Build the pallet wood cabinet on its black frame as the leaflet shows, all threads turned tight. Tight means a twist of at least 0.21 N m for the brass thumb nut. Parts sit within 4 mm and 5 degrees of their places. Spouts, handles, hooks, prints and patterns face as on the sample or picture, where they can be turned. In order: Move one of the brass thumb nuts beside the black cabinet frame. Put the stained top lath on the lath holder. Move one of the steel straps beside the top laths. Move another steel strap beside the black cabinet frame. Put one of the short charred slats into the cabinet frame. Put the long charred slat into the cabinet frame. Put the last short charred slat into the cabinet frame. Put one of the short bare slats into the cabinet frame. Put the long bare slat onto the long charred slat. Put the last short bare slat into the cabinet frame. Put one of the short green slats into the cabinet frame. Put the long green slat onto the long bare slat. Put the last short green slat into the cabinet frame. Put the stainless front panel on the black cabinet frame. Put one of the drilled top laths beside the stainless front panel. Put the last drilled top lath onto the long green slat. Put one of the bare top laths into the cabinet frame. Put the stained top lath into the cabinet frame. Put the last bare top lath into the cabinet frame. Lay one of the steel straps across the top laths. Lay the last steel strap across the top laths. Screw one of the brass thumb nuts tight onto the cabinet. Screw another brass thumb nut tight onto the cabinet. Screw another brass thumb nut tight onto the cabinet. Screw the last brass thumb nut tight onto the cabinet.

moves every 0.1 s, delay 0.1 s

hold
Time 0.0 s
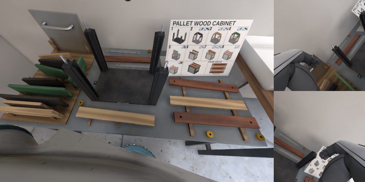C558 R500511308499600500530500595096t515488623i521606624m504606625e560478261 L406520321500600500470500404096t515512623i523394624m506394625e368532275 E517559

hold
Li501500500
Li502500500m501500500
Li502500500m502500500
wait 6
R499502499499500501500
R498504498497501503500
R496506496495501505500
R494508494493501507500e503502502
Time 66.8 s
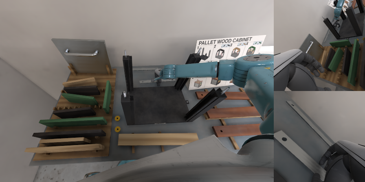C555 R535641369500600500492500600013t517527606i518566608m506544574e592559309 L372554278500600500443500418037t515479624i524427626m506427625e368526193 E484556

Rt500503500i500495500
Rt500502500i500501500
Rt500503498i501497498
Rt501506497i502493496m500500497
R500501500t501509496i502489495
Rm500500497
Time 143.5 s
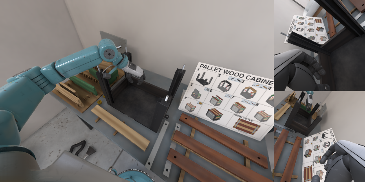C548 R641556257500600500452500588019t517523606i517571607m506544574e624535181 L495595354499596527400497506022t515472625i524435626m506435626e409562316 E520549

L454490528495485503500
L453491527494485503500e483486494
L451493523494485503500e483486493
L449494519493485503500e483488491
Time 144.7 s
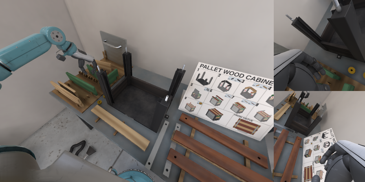C548 R641556257500600500452500588019t517523606i517571607m506544574e624535181 L427594371483598494419483444022t515472625i524435626m506435626e384549300 E520549

L447517499498486500500
L447518499498486499500
L448519499498486500500
L449520498498486500500
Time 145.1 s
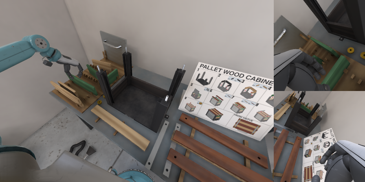C548 R641556257500600500452500588019t517523606i517571607m506544574e624535181 L404601370485598488433481429022t515472625i524435626m506435626e377546292 E520549

L454520498498487500500
L461519499498490500500
L475517499499494500500
L488514499500497500500
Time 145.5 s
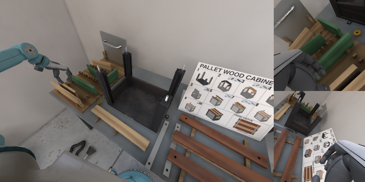C548 R641556257500600500452500588019t517523606i517571607m506544574e624535181 L386610369489598483446479419022t515472625i524435626m506435626e376546290 E520549

L496508500
L499504500
hold
hold
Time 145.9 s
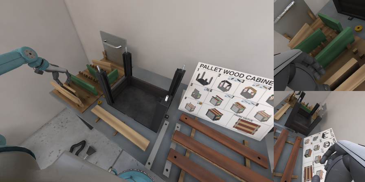C548 R641556257500600500452500588019t517523606i517571607m506544574e624535181 L384613369489598483447479418022t515472625i524435626m506435626e376547290 E520549

hold
L501505500
L501511500501500500500
L500512500
L500510500
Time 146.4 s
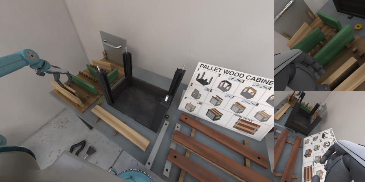C548 R641556257500600500452500588019t517523606i517571607m506544574e624535181 L384616369489598483447480418022t515472625i524435626m506435626e376547290 E520549

L500508500
L500506500
L500503500
hold
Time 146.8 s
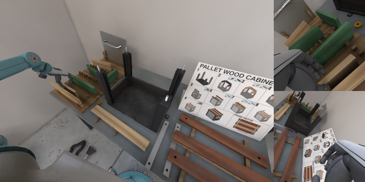C548 R641556257500600500452500588019t517523606i517571607m506544574e624535181 L384619369489598483447480418022t515472625i524435626m506435626e377549290 E520549

hold
Lt500494500i500507500m500506500
hold
Lt500494499i499508499m500506499
Li499506499m500506499
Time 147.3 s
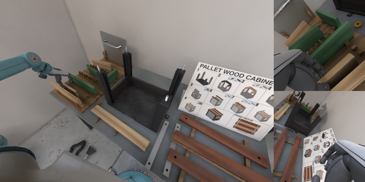C548 R641556257500600500452500588019t517523606i517571607m506544574e624535181 L384619369489598483447480418013t515468625i524439626m506439626e377549290 E520549

Li499503499m500501499
L500500500t501490497i499505498m500503498
Lt501483495i499508497m499505497
Lt502480493i498510496m499508496
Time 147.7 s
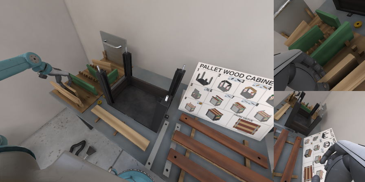C548 R641556257500600500452500588019t517523606i517571607m506544574e624535181 L384619369489598483447480418011t515467625i524442626m507441625e377549290 E520549

L500496500
L500489500
L500477500
L500465500m500508497
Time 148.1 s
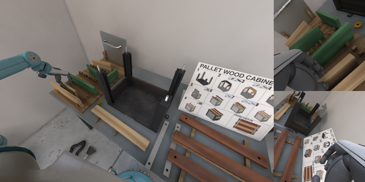C548 R641556257500600500452500588019t517523606i517571607m506544574e624535181 L384617369489598483447480418009t515465624i524442626m506441625e376548290 E520549

L500459500
L500461500
L505467499500501499500
L512472496500504499500
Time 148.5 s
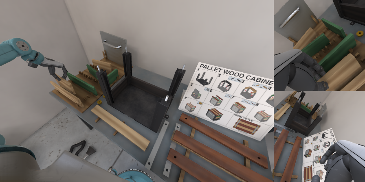C548 R641556257500600500452500588019t517523606i517571607m506544574e624535181 L384601369489598484447480418009t515465624i524442626m507441625e375543288 E520549

L522471492500507500500
L532467489500510500500
L538464487500512500500
L539464486500513499500
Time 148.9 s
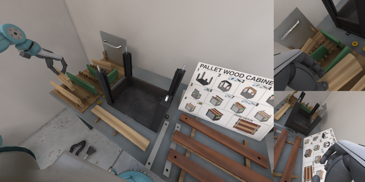C548 R641556257500600500452500588019t517523606i517571607m506544574e624535181 L393588366488598485439481423009t515465624i524442626m507441625e374540286 E520549

L540464486500513499500
L541465486500513499500
L541465485500514499500e506501513
L540465485499514499500
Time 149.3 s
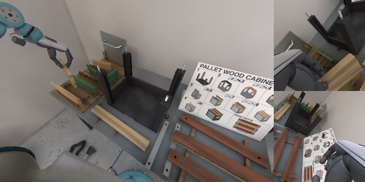C548 R641556257500600500452500588019t517523606i517571607m506544574e624535181 L410573360485598489425481436009t515465624i524442626m507441625e374539288 E520549

L540465486499513499500
L541467486500513499500
L542467486500513499500
L543467486500513499500
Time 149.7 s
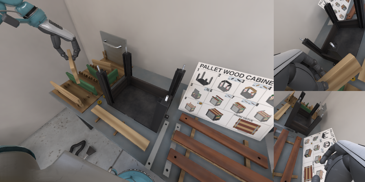C548 R641556257500600500452500588019t517523606i517571607m506544574e624535181 L427558353484598492414482453009t515465624i524442626m507441625e380540296 E520549

L544469486500513499500
L544470486500513499500e528491527
L546474487500513499500e527485523
L549479488500513498500e528485521
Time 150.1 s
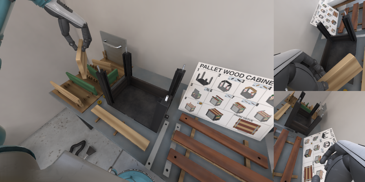C548 R641556257500600500452500588019t517523606i517571607m506544574e624535181 L446544347484599495406483471009t515465624i524442626m507441625e392539309 E520549

L551484488500513498500e529483519
L552489489500513498500e531486518
L553492489500513498500e535490518
L554495490500513498500
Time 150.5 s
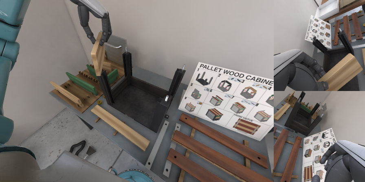C548 R641556257500600500452500588019t517523606i517571607m506544574e624535181 L468537342485599499402485490009t515465624i524442626m507441625e405532317 E520549

L554497490500514498500
L554498490500514498500
L554500489500513499500
L553502489500513499500
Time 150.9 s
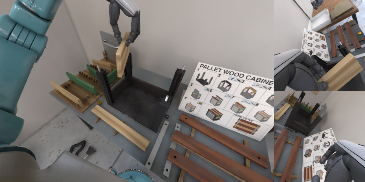C548 R641556257500600500452500588019t517523606i517571607m506544574e624535181 L491535337487599501401487510009t515465624i524442626m507441625e423530324 E520549

L553504489500514498500
L553507489500515498500
L552511489500515499500e543498498
L551516489500515499500
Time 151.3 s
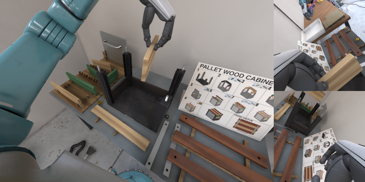C548 R641556257500600500452500588019t517523606i517571607m506544574e624535181 L515537332489599503406489531009t515465624i524442626m507441625e443529326 E520549

L547520489500514498500t503483494m499509495
L540525490499513498500
L529525493500509499500
L516523496500505500500
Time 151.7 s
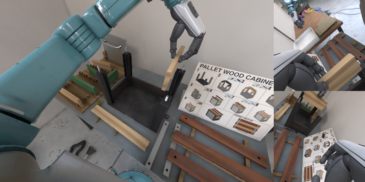C548 R641556257500600500452500588019t517523606i517571607m506544574e624535181 L535546327491600504414490550009t515465624i524442626m506441625e461530323 E520549

L506516498
L501508500
hold
L500500500
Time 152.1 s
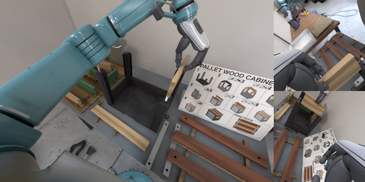C548 R641556257500600500452500588019t517523606i517571607m506544574e624535181 L539553326492600505416490554009t516465624i524442626m506442624e464534322 E520549

Lt502483494m500508497
hold
hold
hold
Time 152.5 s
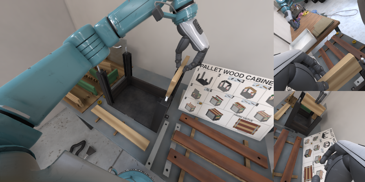C548 R641556257500600500452500588019t517523606i517571607m506544574e624535181 L539553326492600505416490554009t515465624i524442626m507441625e464534323 E520549

L499501500499500499500
L499502500498500499500
L500504500
L500505500
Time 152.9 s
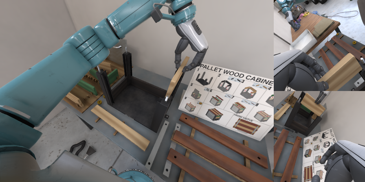C548 R641556257500600500452500588019t517523606i517571607m506544574e624535181 L539554326492600503416492554009t515465624i524442626m507441625e464535323 E520549

L500505500
L500505500
L500504500
L500502500
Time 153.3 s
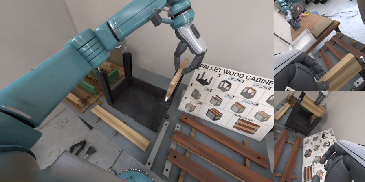C548 R641556257500600500452500588019t517523606i517571607m506544574e624535181 L539556326492600503416492554009t515465624i524442626m507441625e463537323 E520549

hold
hold
L500510500
L500521500
L500534500
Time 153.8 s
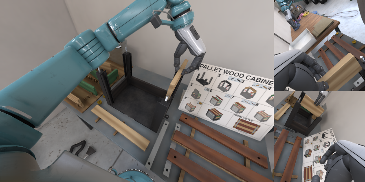C548 R641556257500600500452500588019t517523606i517571607m506544574e624535181 L539558326493600503416492554009t515465624i524442626m507441625e463538323 E520549

L500543500e491524501
L500547499e490526500
L499547500e492525499
L500546500e494524498
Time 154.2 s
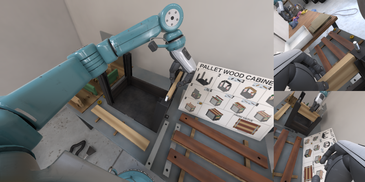C548 R641556257500600500452500588019t517523606i517571607m506544574e624535181 L539575326492600503416492554009t515465624i524442626m507441625e460548323 E520549

L500542500
L500532500
L500520500
L500513499
